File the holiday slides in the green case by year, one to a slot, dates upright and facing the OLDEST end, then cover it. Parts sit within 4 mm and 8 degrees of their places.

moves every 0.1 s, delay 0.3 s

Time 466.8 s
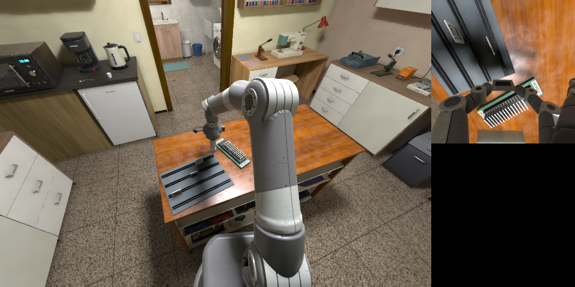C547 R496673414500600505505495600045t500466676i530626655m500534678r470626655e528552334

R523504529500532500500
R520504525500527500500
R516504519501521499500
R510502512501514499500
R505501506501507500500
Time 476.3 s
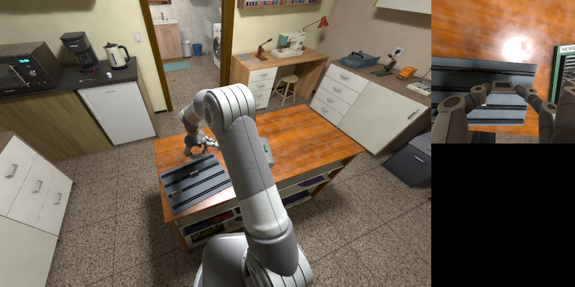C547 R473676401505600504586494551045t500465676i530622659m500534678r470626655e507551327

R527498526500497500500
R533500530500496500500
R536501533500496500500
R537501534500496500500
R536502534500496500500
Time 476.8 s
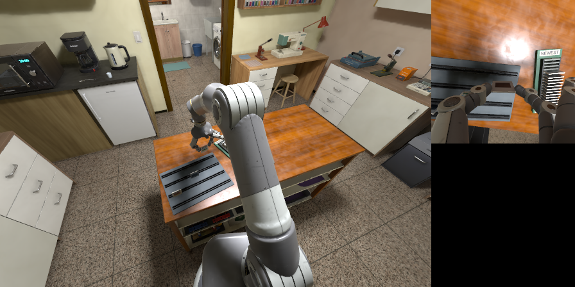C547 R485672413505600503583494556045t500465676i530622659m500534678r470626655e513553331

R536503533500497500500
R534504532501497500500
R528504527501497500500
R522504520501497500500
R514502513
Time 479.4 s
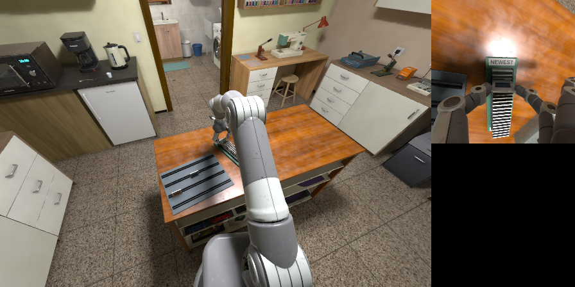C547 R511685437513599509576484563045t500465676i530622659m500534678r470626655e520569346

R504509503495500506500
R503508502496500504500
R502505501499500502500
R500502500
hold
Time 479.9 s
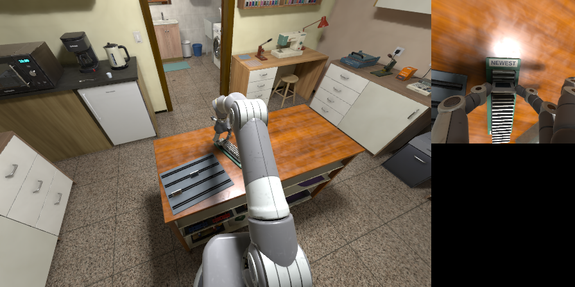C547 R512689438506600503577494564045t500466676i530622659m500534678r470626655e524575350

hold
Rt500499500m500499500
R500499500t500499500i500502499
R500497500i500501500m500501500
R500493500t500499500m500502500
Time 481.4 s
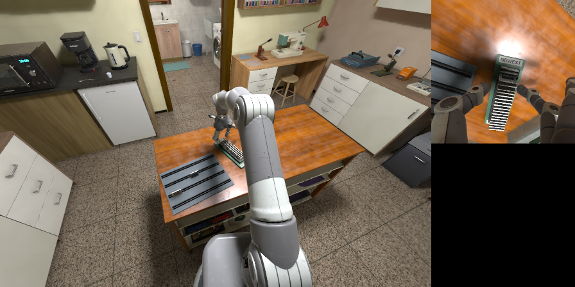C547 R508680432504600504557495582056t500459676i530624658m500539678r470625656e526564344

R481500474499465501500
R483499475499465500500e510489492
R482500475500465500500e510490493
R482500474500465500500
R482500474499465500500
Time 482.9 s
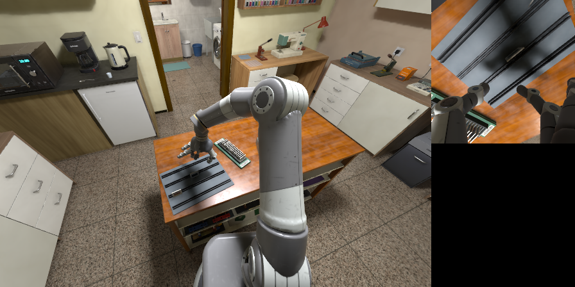C547 R477680389494600501401494510056t500459676i530624657m500539678r470625656e535550333

R487505484500478500500e501506504
R492504489499486500500e499503503
R496502494499492500500e499502502
R498502498
R500502500
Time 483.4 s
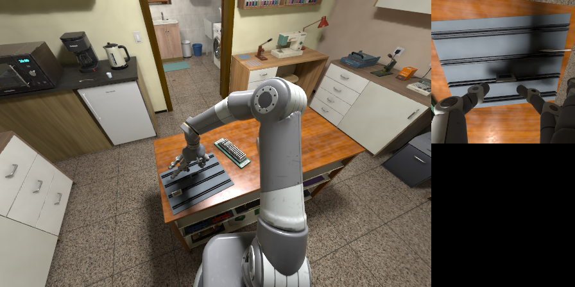C547 R469683378495600497410494457056t500459676i530624657m500539678r470625656e535552335

hold
hold
R500500500
hold
hold
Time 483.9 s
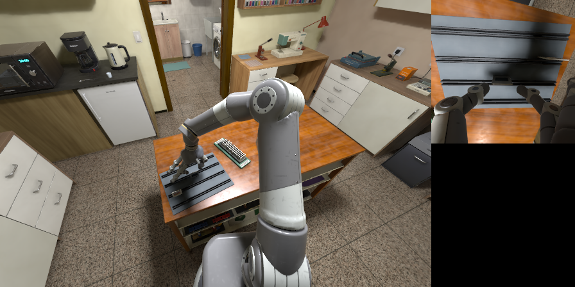C547 R468683377495600497412494453056t500459676i530624657m500539678r470625656e535553335

R500502500
R501505501
R501510501
R500512500501500500500
R500512500
R500510500
R500507500
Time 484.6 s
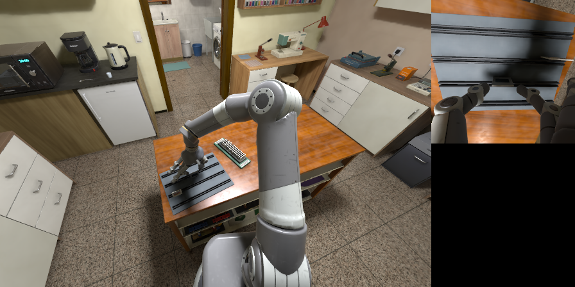C547 R468687377495600497412494453056t500459676i530624657m500539678r470625656e534554337

R500504500
hold
hold
hold
Rt500506500i500502498m500494500r500501499
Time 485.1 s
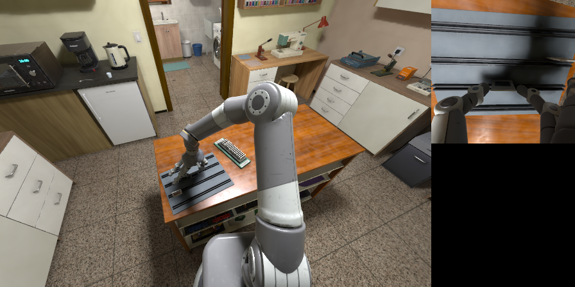C547 R468691377495600497412494453056t500459676i530624657m500539678r470625656e533556338

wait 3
Rt500504500m500496500
Rt500505499m500494499
Rt500506499m500492499
Rt500506498m500491498
Rt500506498m500489498
Rt500507498m500488497
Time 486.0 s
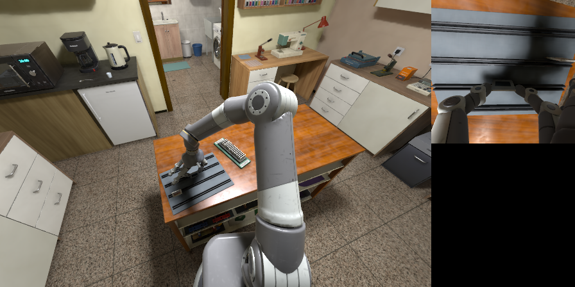C547 R468691377495600497412494453046t500465676i530626655m500534678r470626655e533556338

hold
hold
R500496500
R500489500
R500478500
R500469500
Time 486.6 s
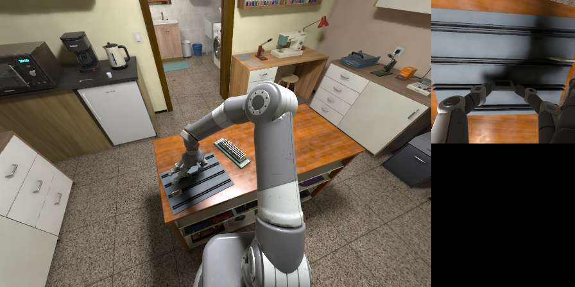C547 R468690377495600497412494453045t500465676i530626655m500534678r470626655e534556338

R501466501500501500500
R503470503499504500500
R505480507499510500500
R509491513500517500500
R513497519500525500500
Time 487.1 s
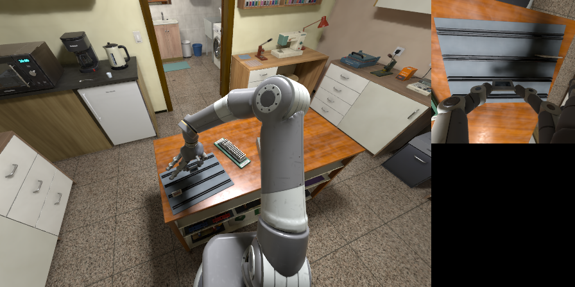C547 R468675378494600498411494455045t500465676i530626655m500534678r470626655e536548331

R516499524499532500500
R518500526500535500500
R518501527500536500500
R518500526500536500500e499503504
R519500527500536499500e498503504
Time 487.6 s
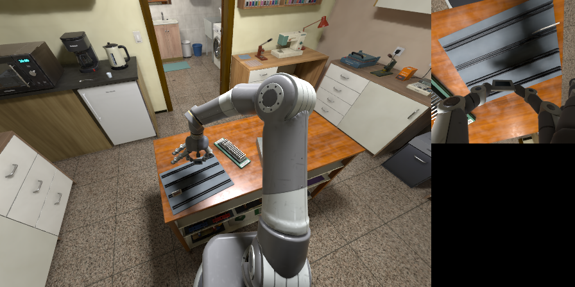C547 R476672389494600500400494505045t500465676i530626655m500534678r470626655e536547330

R519500527500536499500e496504504
R518500526501536500500
R518500527501536500500
R518500527500536500500
R519500527500536499500
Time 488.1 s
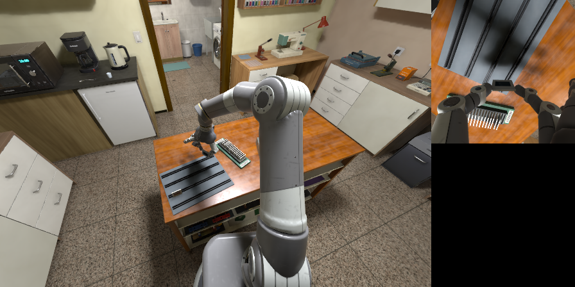C547 R486672404496600504428494569045t500465676i530626655m500534678r470626655e535549332

R518500526501536499500
R518500527501536500500
R518500527500536500500
R518501527500536500500
R518501527501536500500
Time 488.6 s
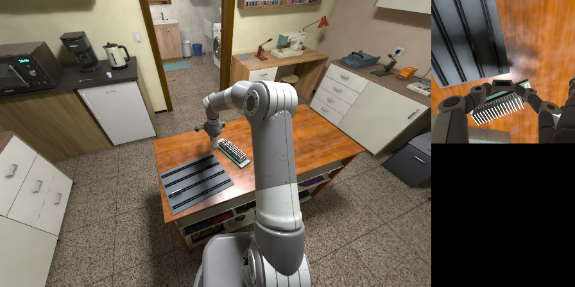C547 R496672419499600505491495599045t500465676i530626655m500534678r470626655e530554337

R518502527501535499500
R517503526501534499500
R515504523501530500500
R512504518500524500500
R508503512500515500500
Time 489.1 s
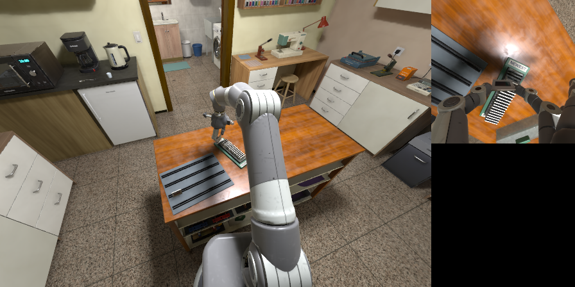C547 R506673434504600504557495582045t500465676i530626655m500534678r470626655e526564344

R504502506501508500500
R501501502
R501502500
hold
R500501500
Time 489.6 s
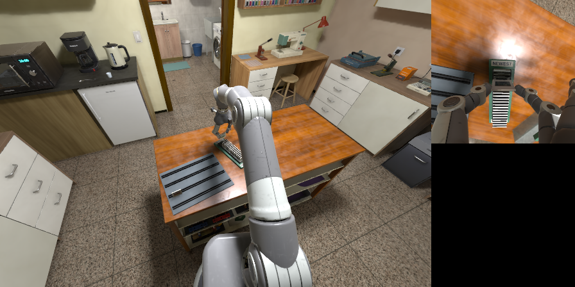C547 R510675440504600503577495564045t500465676i530626655m500534678r470626655e525570347

hold
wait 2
R500500499500501499500
R500501499501501498500
R500503498502500497500
R500506497503500496500e497495497
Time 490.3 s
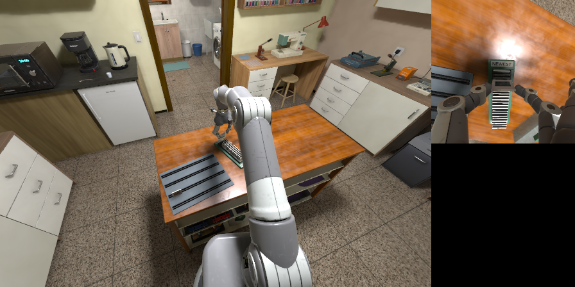C547 R510676440504600504577494564045t500465676i530626655m500534678r470626655e524570347

R498510498504501495500
R498514498504501495500
R498515498503500497500
R499512499
R501508500
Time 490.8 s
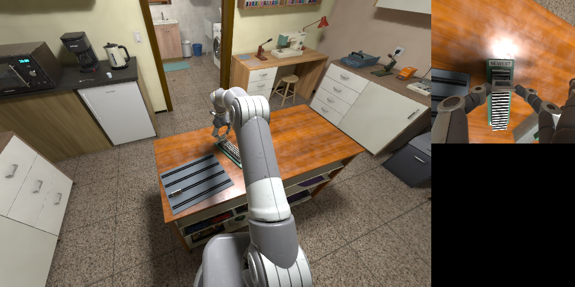C547 R510679439512599509577485562045t500465676i530626655m500534678r470626655e521569346

R500505500
R499503499
R498503498
R499505499499500501500
R501507501497500502500
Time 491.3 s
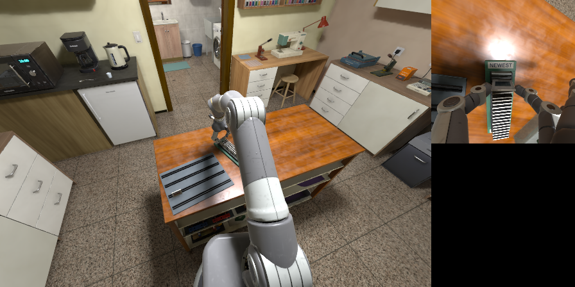C547 R510685439513599510577483562045t500465676i530626655m500533678r470626655e520570346

R503509503496500505500t500500501m500499500
R504509503495500506500m500498499
R503507502496500505500m500496499
R501505501t500503500m500495499
R500502500500500501500t500505498m500494499
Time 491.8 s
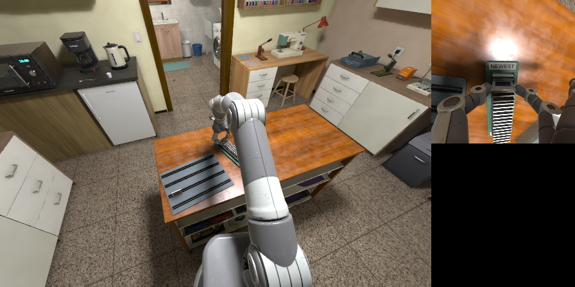C547 R510688439509599506577490562047t500464676i530626655m500534678r470626655e523575350

Rt500506497m500493499
hold
hold
Rt500500501m500499500
R500499500t500500501
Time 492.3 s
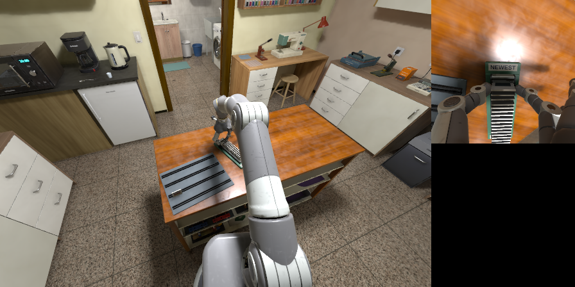C547 R510690440505600503578494563046t500465676i530626655m500534678r470626655e525577351

R500497500t500499500m500501500
R500494500t500499500m500502500
R500487500t500497500m500503500
R500482499t500496500m500504500
R498481497
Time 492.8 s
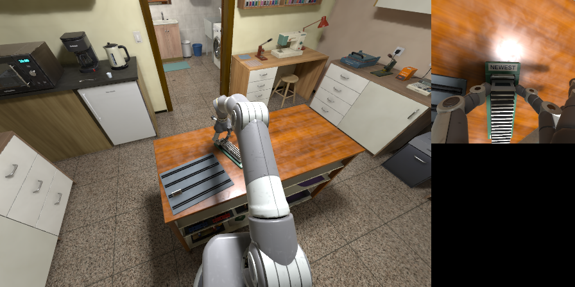C547 R510689440505600504578494563048t500464676i530626655m500535678r470626655e525576350

R495484493i500499501r500499501
R489490484500501500500
R483496475500502500500t500499500
R476499466500502500500i500499501r500499501
R472499461499503500500
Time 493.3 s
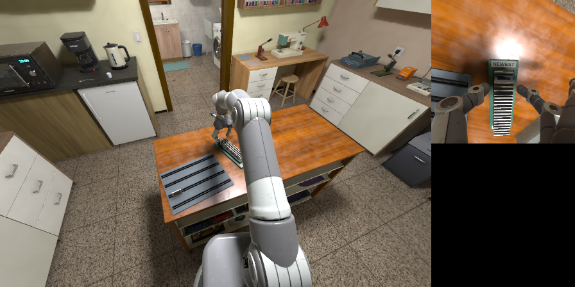C547 R509681437505600504578494563056t500460676i530626655m500539678r470626656e524569346

R470499458499503500500
R471500457500502500500
R471500457500502500500
R470500457499503500500
R470500457499503500500e489485480
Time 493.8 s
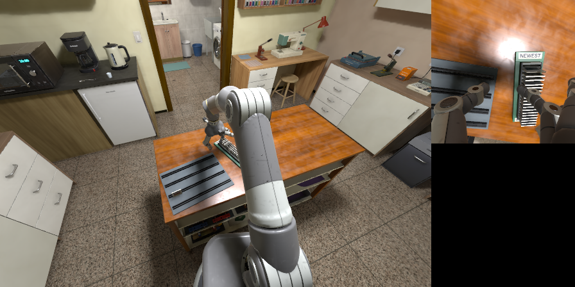C547 R495680417505600504581494559057t500459676i530625657m500539678r470625657e517555335

R470500457499503500500e490486480
R470499457499503500500e488487480
R470499457500503500500
R470500457500502500500
R471500457499502500500
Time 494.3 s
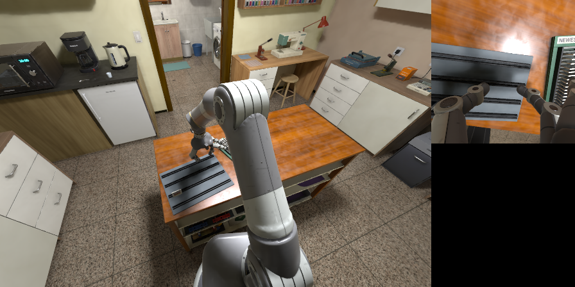C547 R478680392505600503584494554057t500459676i530625657m500539678r470625657e510546323

R470501457499503500500
R470502457500503500500
R471503458500502500500
R472505459499502500500
R476506466499502501500
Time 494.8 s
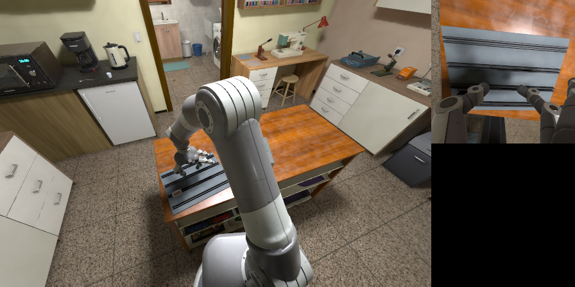C547 R461680368506600503587493549057t500459676i530625657m500539678r470625657e502541311

R481505473500502501500
R488503482
R494502491
R498502497499500500500
R500502499
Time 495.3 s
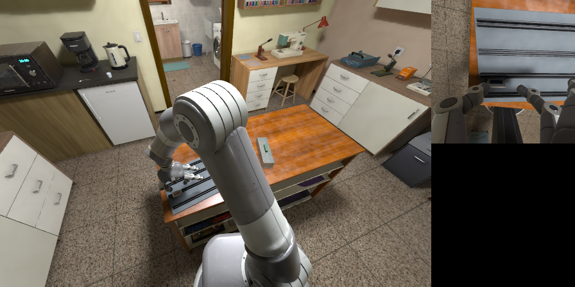C547 R448683349505600503589494546057t500459676i530625657m500539678r470625657e495540304

hold
hold
hold
R500502500
R500505500
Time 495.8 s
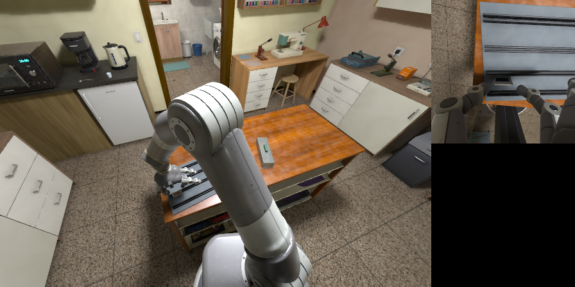C547 R448684347505600502589494546057t500459676i530625657m500539678r470625657e495541305

R500509500
R501512500
R501512500
R500510500
R500507499
R500504500
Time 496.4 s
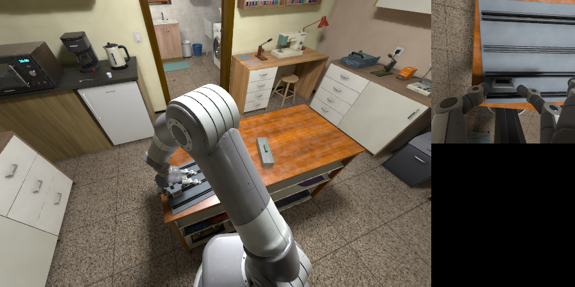C547 R448688347506600502589494546057t500459676i530625657m500539678r470625657e493543307

hold
R500500500
hold
hold
Rt500506500i500501499m500493500r500501498
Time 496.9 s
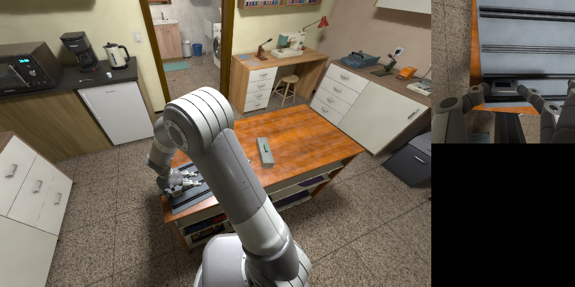C547 R448691347505600502589494546057t500459676i530625657m500539678r470625657e492544307

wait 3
Rt500504500m500496499r500500501
Rt500505500m500494498r500499501
Rt500506500m500493498r500501500
Rt500506499m500491497
Rt500507498m500490497r500501499
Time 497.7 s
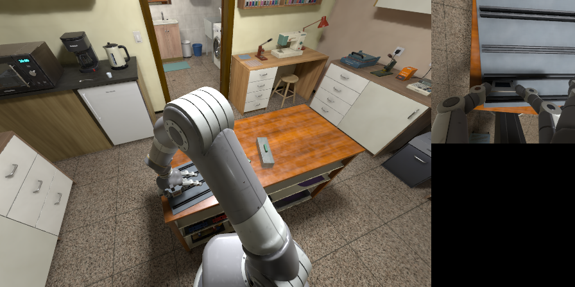C547 R448691347505600502589494546047t500464676i530626656m500534679r470626655e492544307

Rm500489497
hold
hold
R500496500
R500490500
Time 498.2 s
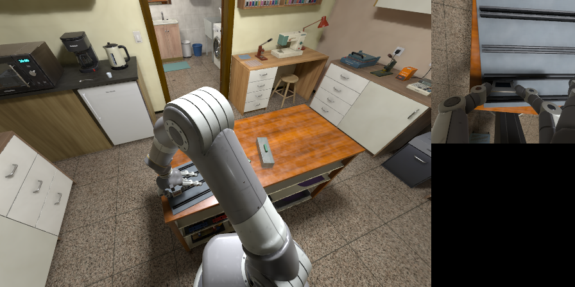C547 R448691347505600502589494546045t500465676i530626656m500534678r470626656e492544307

R500479500
R501469500
R502466501
R503470504
R507480512e513493499
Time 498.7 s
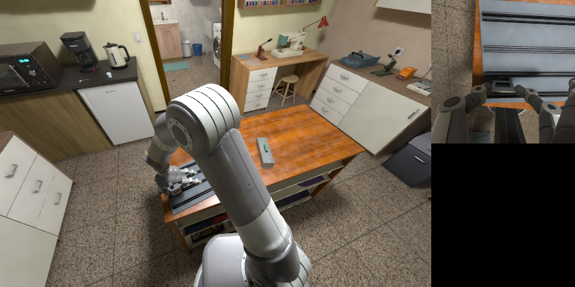C547 R448682347505600503589494546045t500465676i530626656m500534678r470626655e496540304

R513490521500499500500e511498507
R520496532500498500500e510502513
R526499539500497500500
R529500543500497500500
R530500545500497500500
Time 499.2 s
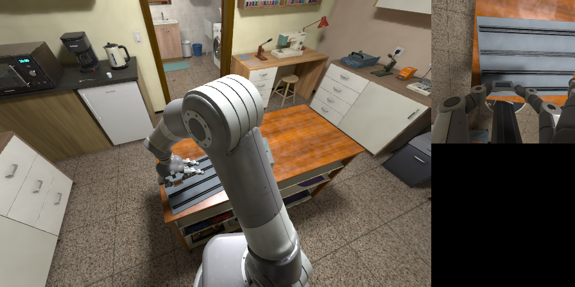C547 R453672357505600503588494547045t500465676i530626656m500534678r470626655e503537304

R530500546500497500500
R530500546500497500500
R530500545500497500500
R530500546501497500500
R529500546501497500500
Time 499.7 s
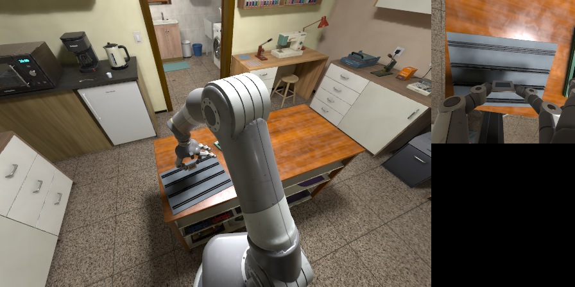C547 R470672382505600502585495553045t500465676i530626656m500534678r470626655e508541316

R529500545500497499500
R530500545501497499500
R530500545501498500500
R530500545501498500500
R530501546501497500500
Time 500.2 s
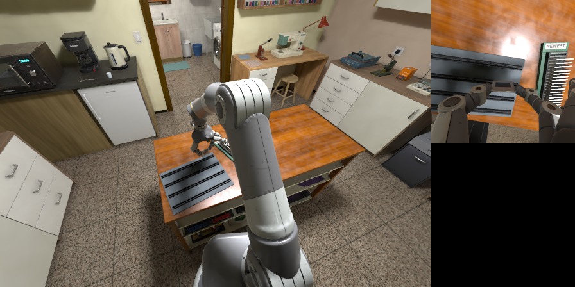C547 R486672407505600503581494558045t500465676i530626656m500534678r470626655e514550329

R529503545500497500500
R528504543500497500500
R524504537501498500500
R519503529501498500500
R513502519
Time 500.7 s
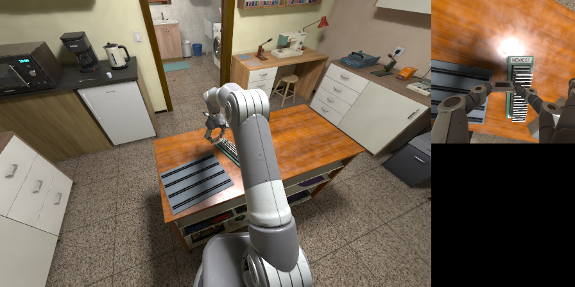C547 R502674433505600503578494562045t500465676i530626656m500534678r470626655e520565343

R507502510
R502502504
R500502501501500500500
hold
R500501500
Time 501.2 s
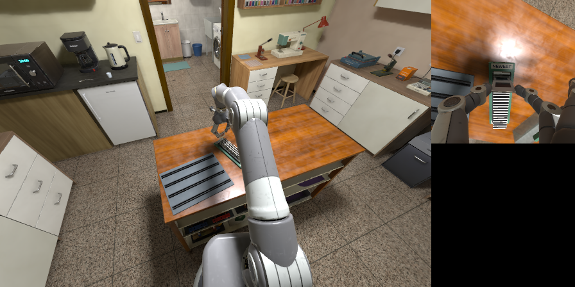C547 R508675442505600503577494564045t500465676i530626656m500534678r470626655e523573349

hold
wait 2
R499502499501500499500
R499506498502500498500
R498511498503500496500
R497515498504500495500e492499498
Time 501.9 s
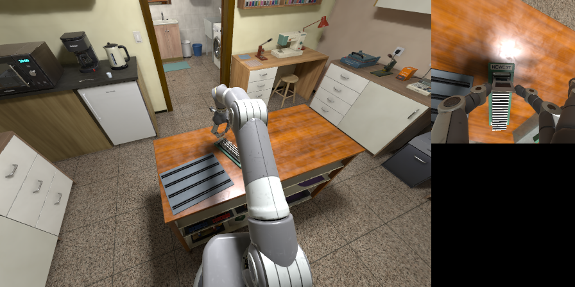C547 R508676442505600504577493564045t500465676i530626656m500534678r470626655e522573348

R498515498502500496500e496502500
R500511499
R500508500
R499506500
R498504499
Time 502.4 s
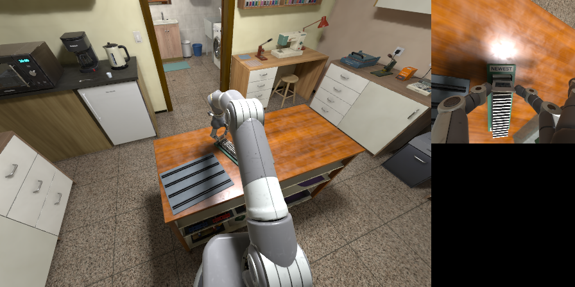C547 R508683441512599508576486563045t500465676i530626656m500534678r470626655e520573348

R498504498
R500505499500500501500
R501506501498500503500
R503508502496500505500
R504509503495500506500
